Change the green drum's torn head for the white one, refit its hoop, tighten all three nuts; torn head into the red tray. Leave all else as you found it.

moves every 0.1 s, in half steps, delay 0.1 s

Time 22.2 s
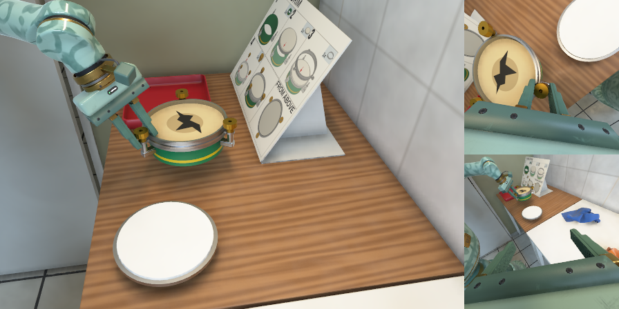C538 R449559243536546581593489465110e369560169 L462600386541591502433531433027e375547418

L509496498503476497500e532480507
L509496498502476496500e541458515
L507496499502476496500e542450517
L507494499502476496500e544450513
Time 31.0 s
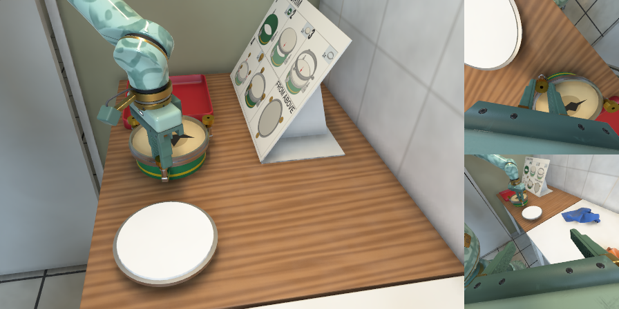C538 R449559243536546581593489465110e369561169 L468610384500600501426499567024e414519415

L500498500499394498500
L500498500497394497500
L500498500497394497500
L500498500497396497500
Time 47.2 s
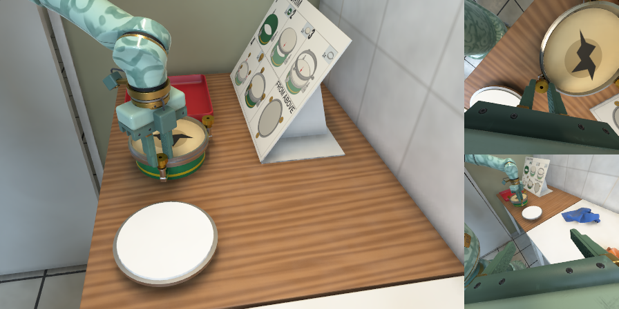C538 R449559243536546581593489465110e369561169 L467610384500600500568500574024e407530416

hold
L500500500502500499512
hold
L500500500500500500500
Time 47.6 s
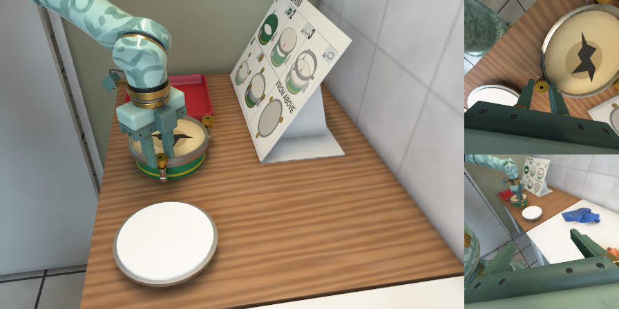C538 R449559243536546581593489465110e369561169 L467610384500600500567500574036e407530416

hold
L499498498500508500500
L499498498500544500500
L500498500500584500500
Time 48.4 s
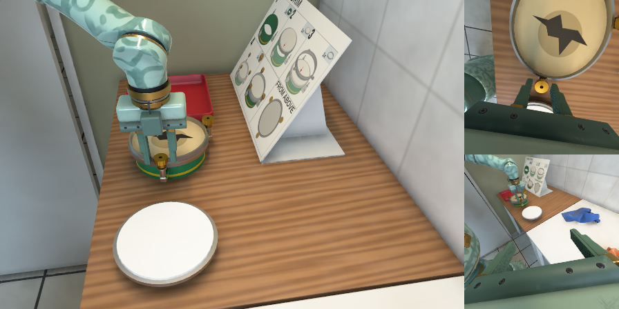C538 R449559243536546581593489465110e369561169 L467610384500600500599500490036e408528416

L500498500503606500500e506486501
L500500500503606500500
L500500500501604502500
L498500501500604500500
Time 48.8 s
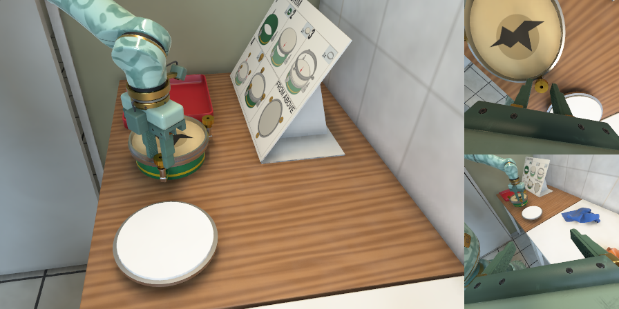C538 R449559243536546581593489465110e369561169 L467610384500600501561501421036e410526416

L500498500500604500500
L497498500501606502500
L500498500501606502500
L500500500501606502500e507486499
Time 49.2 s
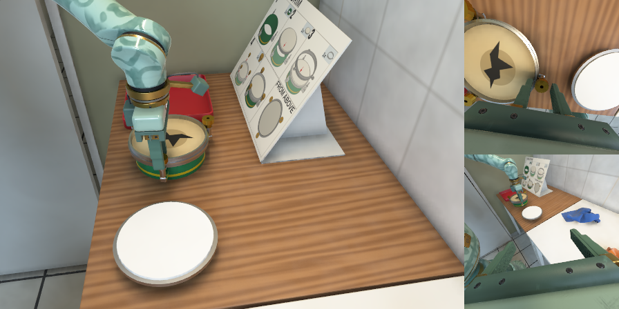C538 R449559243536546581593489465110e369561169 L467610384500600500486500401036e410524416

L500500500500606500500
L500498500500606500500
L497498500501604502500
L499500498501604502500
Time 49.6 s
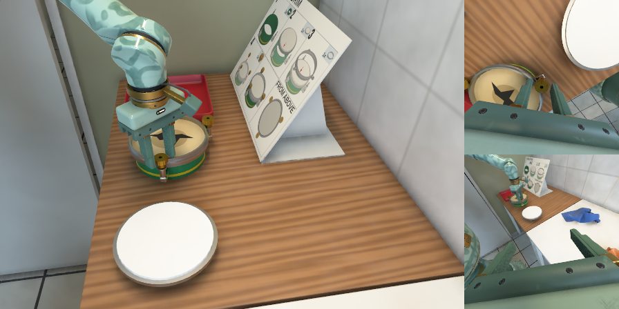C538 R449559243536546581593489465110e369561169 L467610384500600500419500442036e411522416

L500500500501606502500
L500498500500606500500
L499500498500606500500
L500498500503604500500
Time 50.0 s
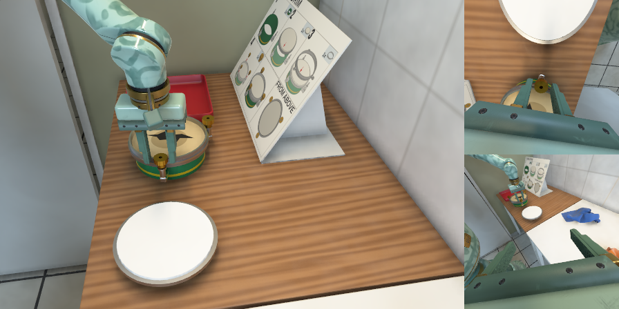C538 R449559243536546581593489465110e369561169 L467610384500600500402500518036e412520416

L500500500503606500500e506488498
L500500500501604502500
L498498501501606502500
L500498500501598502500
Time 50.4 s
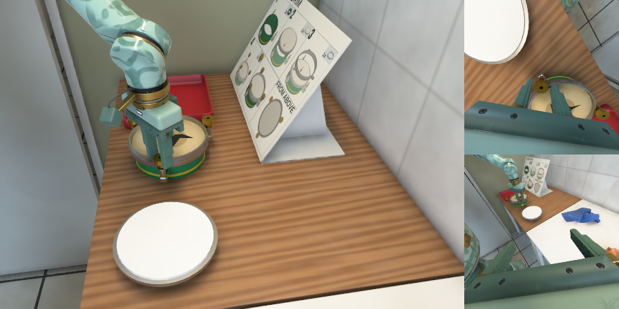C538 R449559243536546581593489465110e369560169 L467610384500600500445500584036e413518416

L497500500501560502500
L500498500500520500500
hold
hold
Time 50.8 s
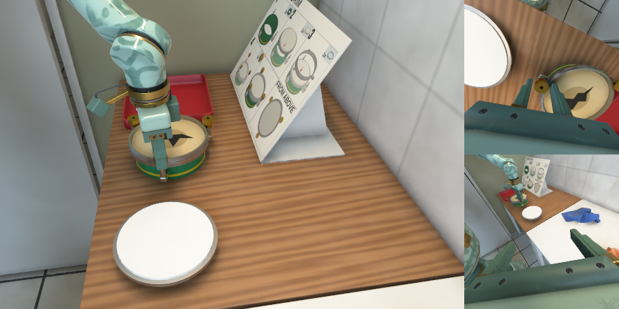C538 R449559243536546581593489465110e369560169 L467610384500600500470500595036e413518416

L497500500500498500479
hold
L500500500
hold
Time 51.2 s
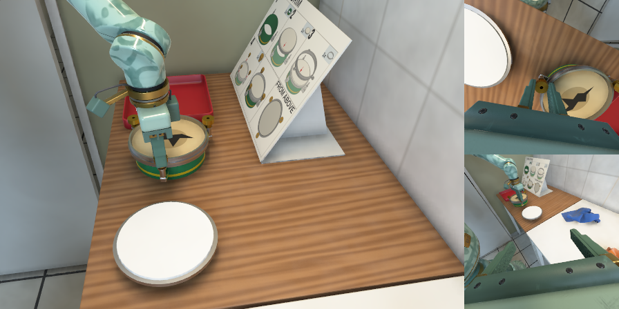C538 R449559243536546581593489465110e369560169 L467610384500600500469500595024e413518416

L500500500500494500500
L500500500500456500500
L500500500500416500500
L500500500499398498500e500502500
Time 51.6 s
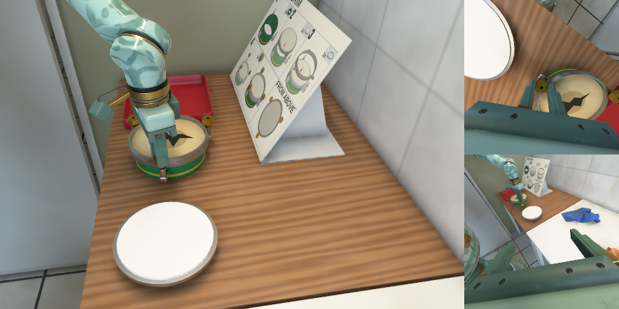C538 R449559243536546581593489465110e369560169 L467610384500600501440499580024e413518416

L500500500499394498500
L500500500499394498500
L498500501497394497500
L498500501497396497500
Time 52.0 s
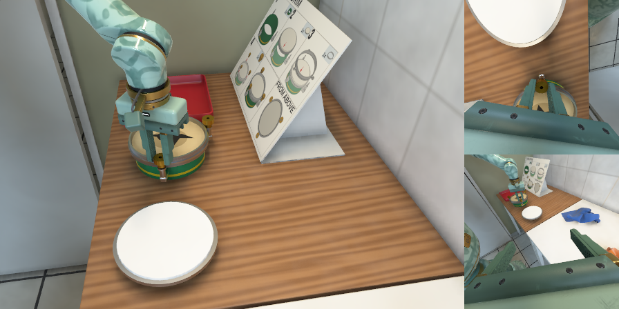C538 R449559243536546581593489465110e369561169 L467610383500600500401500512024e413520416

L498500501499394498500
L498500501499394498500
L500500500499394498500
L498500501499396498500
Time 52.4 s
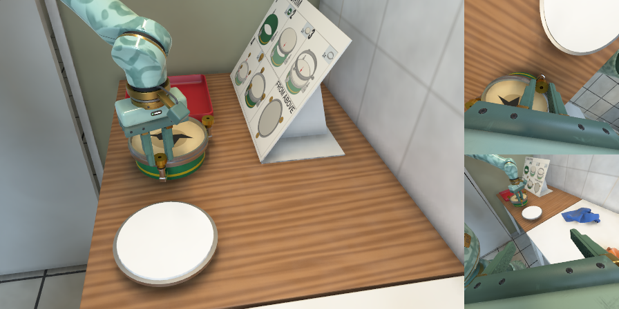C538 R449559243536546581593489465110e369561169 L467610384499600500423500437024e411522416

L498500501499396498500
L500500500499392498500
L500500500499392498500e496504501
L499500498499394498500
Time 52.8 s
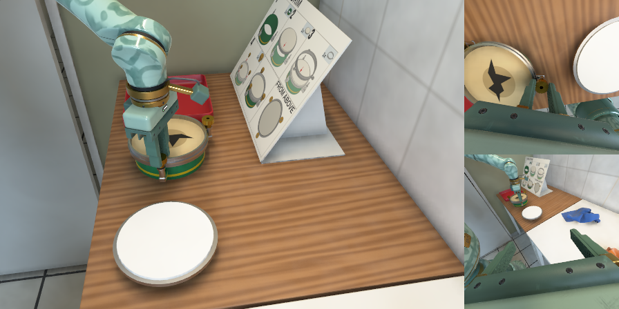C538 R449559243536546581593489465110e369560169 L467610384500600500492500400024e410524416

L499500498499396498500
L499500498499394498500
L499500498499392498500
L499500498499396498500
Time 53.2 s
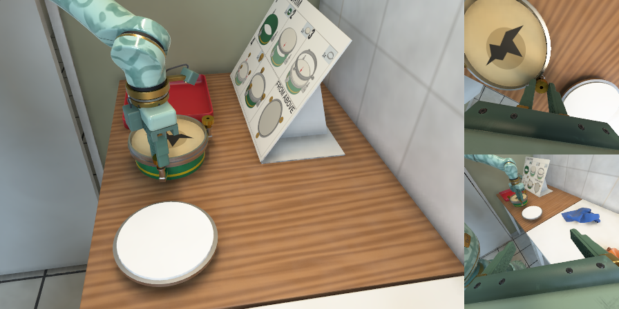C538 R449559243536546581593489465110e369560169 L467610384500600501567500425024e409526416

L499500498499396498500
L500500497497394500500e496504501
L500500497496394498500
L500500497497394497500
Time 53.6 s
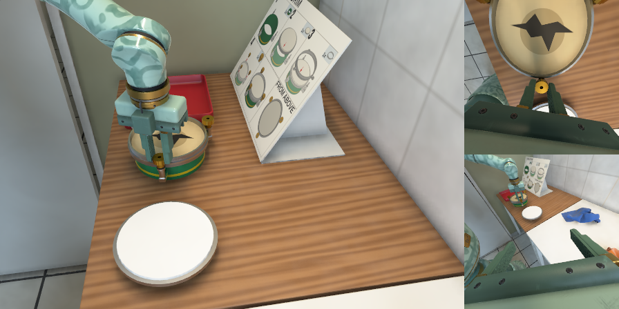C538 R449559243536546581593489465110e369560169 L467609384500600500600500496024e408527416

L500500497499394498500
L500500497499396498500
L502500499499402498500
L500500500499440498500
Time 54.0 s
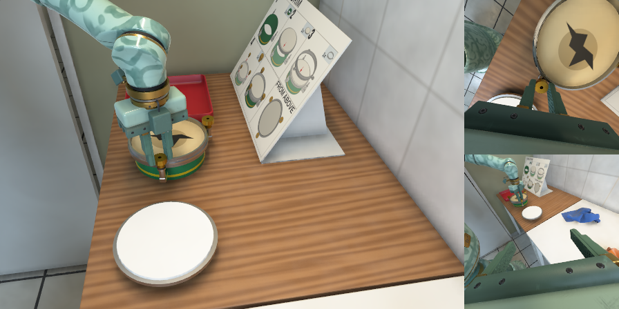C538 R449559243536546581593489465110e369560169 L467609384499600500573500568024e407530416

hold
hold
hold
L500500500502500499512
hold
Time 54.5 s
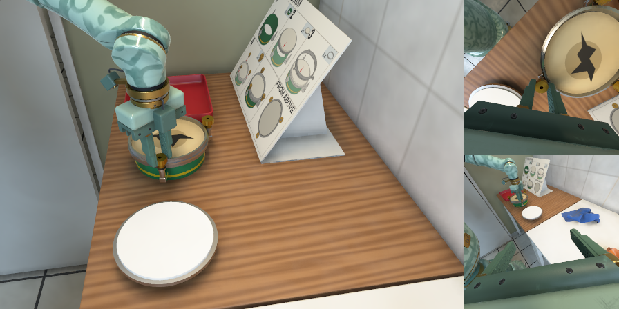C538 R449559243536546581593489465110e369560169 L467609384500600500567500574024e407530416

hold
hold
L500498500500524500500
L500498500500566500500
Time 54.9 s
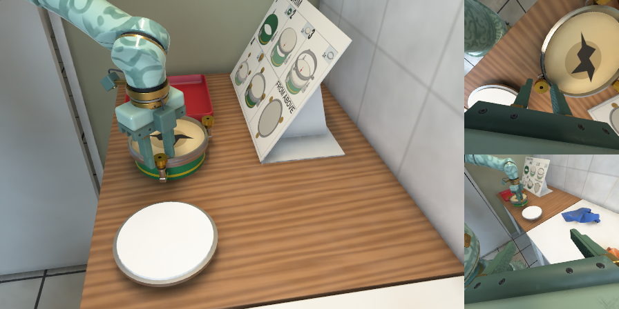C538 R449559243536546581593489465110e369560169 L467610384500600501569500572036e407530416

L500500500500596500500e507484502
L499500498501604502500
L500498500501604502500
L498498501501604502500
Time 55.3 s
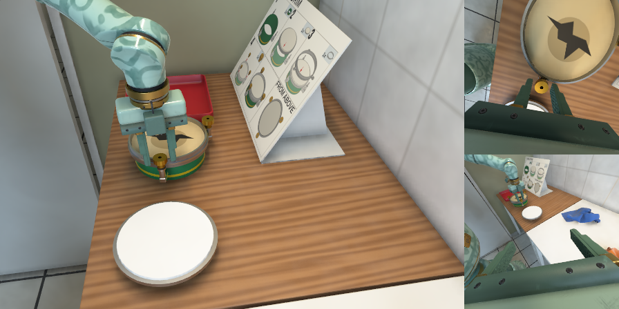C538 R449559243536546581593489465110e369561169 L467610383500600500599500510036e408527416

L498498501501606502500
L500500500500606500500
L500500500500606500500
L500498500503604500500
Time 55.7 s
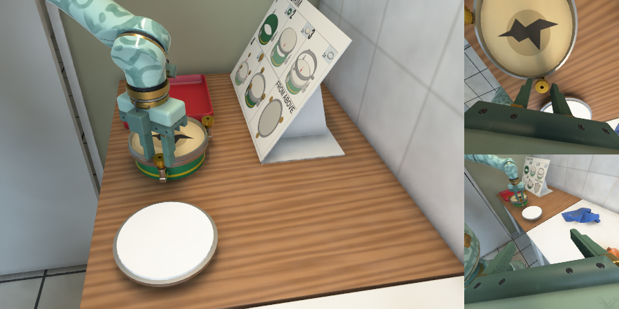C538 R449559243536546581593489465110e369561169 L467610384500600500576500435036e409526416

L499498498503606500500
L499498498501606502500
L500500500501606502500e507486499
L500500500500606500500
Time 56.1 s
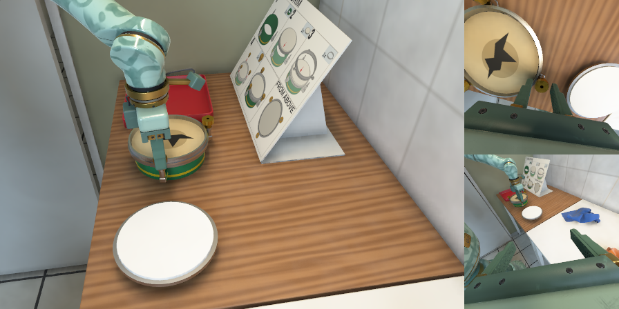C538 R449559243536546581593489465110e369561169 L467609383500600501505501400036e410524416

L500498500500604500500
L498498501501606502500
L499500498501606502500
L499500498501604502500
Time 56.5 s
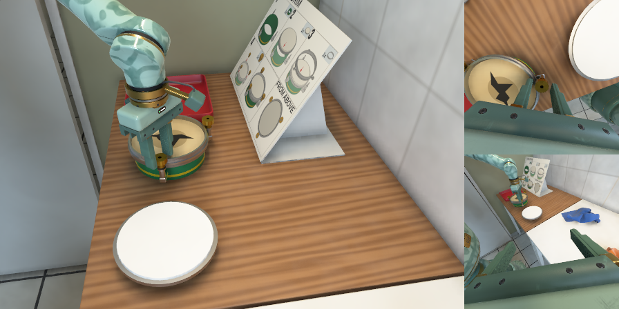C538 R449559243536546581593489465110e369561169 L467609384500600500432500427036e411522416

L500500500501604502500
L500498500501606502500
L500498500500606500500
L499500498500604500500e506486498
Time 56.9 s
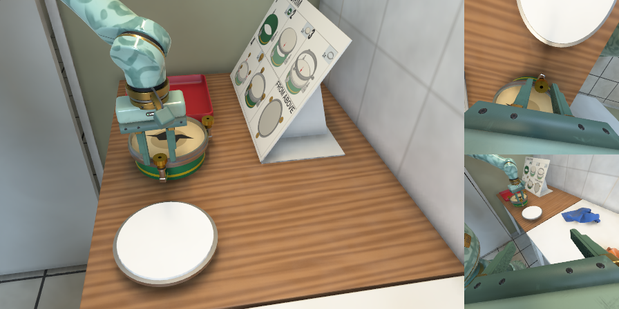C538 R449559243536546581593489465110e369561169 L467609383500600500400500499036e412520416

L500500500501604502500
L500498500501604502500
L498498501501606502500
L500498500503604500500
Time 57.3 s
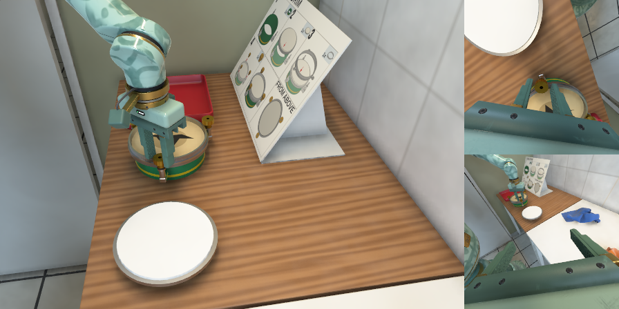C538 R449559243536546581593489465110e369560169 L467609383500600500429500571036e413518416

L499500498501582502500
L500500500500538500500
hold
L498498501500500500500
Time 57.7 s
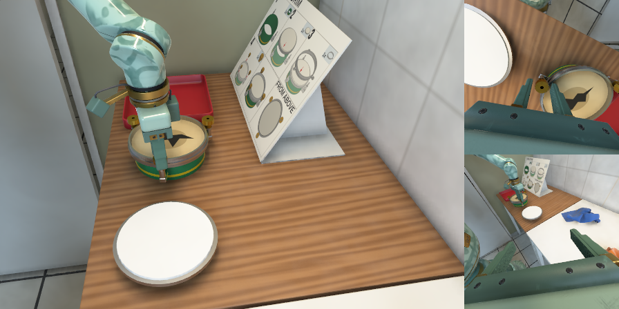C538 R449559243536546581593489465110e369560169 L467610383500600500470500595036e413517415

hold
hold
L499500498500500500479
hold
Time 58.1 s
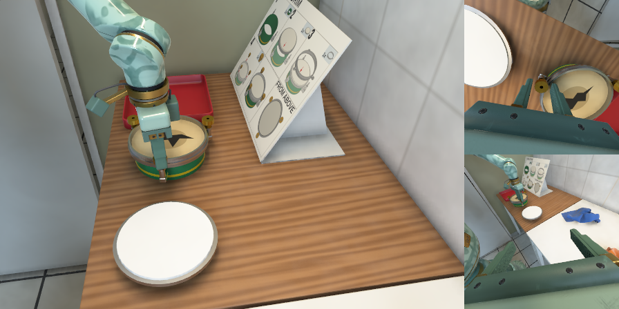C538 R449559243536546581593489465110e369560169 L467609383500600500470500595031e413517415

hold
hold
L500500500500476500500
L500500500500432500500
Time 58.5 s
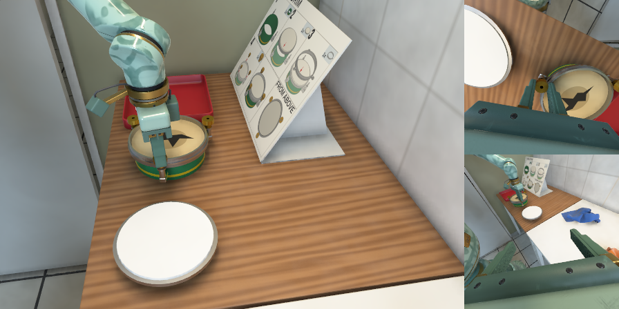C538 R449559243536546581593489465110e369560169 L467609383500600500456500590024e413517415

L500500500499404498500
L500500500499396498500
L500500500499394498500
L500500500499394498500
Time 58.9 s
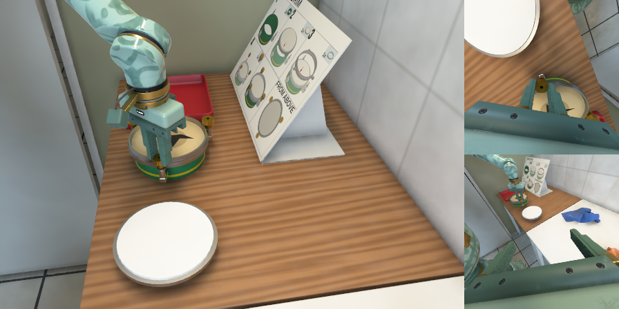C538 R449559243536546581593489465110e369560169 L467609383500600501409499541024e413519416

L497500500497394497500e497502503
L497500500497396497500
L500500500499394498500
L500500500499394498500
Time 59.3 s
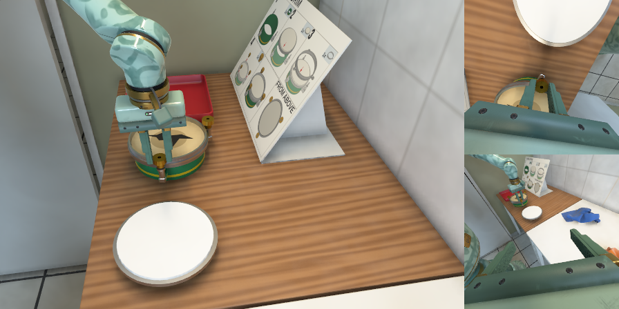C538 R449559243536546581593489465110e369561169 L467609383499600500407500463024e412521416

L500500500499396498500
L500500500499394498500
L498500501499396498500
L498500501499394498500
